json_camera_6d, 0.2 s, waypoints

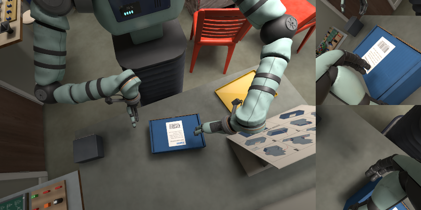R -100 73 663, 14 96 23, -9 -22 97, 57, tips 12 4 105, 18 74 105, 3 74 105. L 201 107 638, 11 36 93, 99 -14 -6, 67, tips 12 0 104, 18 -79 105, 3 -79 105. Base. Camera 803, -11 -36 -93
{"right": {"position": [-0.100, 0.073, 0.663], "rotation": [-0.987, 0.154, -0.052, -0.086, -0.221, 0.972], "gripper": 0.057, "thumb": [0.012, 0.004, 0.105], "index": [0.018, 0.074, 0.105], "middle": [0.003, 0.074, 0.105]}, "left": {"position": [0.201, 0.107, 0.638], "rotation": [-0.112, -0.922, 0.372, 0.988, -0.144, -0.060], "gripper": 0.067, "thumb": [0.012, 0.000, 0.104], "index": [0.018, -0.079, 0.105], "middle": [0.003, -0.079, 0.105]}, "base": [0.000, 0.000, 0.000]}

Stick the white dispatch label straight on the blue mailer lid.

{"right": {"position": [-0.100, 0.073, 0.663], "rotation": [-0.987, 0.154, -0.052, -0.086, -0.221, 0.972], "gripper": 0.058, "thumb": [0.013, 0.004, 0.105], "index": [0.018, 0.074, 0.105], "middle": [0.003, 0.074, 0.105]}, "left": {"position": [0.216, 0.111, 0.631], "rotation": [-0.113, -0.921, 0.372, 0.987, -0.146, -0.063], "gripper": 0.067, "thumb": [0.012, 0.000, 0.104], "index": [0.018, -0.080, 0.105], "middle": [0.003, -0.080, 0.105]}, "base": [0.000, 0.000, 0.000]}
